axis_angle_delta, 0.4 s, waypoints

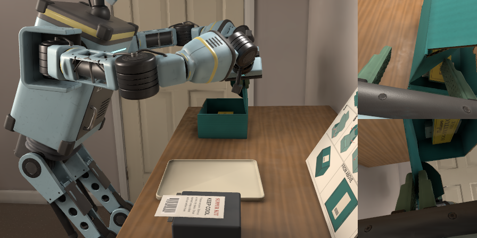R 594 -70 176, 5 79 -61, -100 1 -7, 6. L 601 122 178, 3 -78 -62, -100 3 -9, 76. Base. Camera 584 -1270 390, -17 95 -26, 99 16 -5

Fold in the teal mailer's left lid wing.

right position: 0.0 0.1 0.0; rotation: 0.06 -0.83 -0.55 0.2; gripper: 0.0
left position: 0.0 -0.4 -0.1; rotation: 0.24 0.11 0.97 0.3; gripper: 7.6
base: 0.0 0.0 0.0
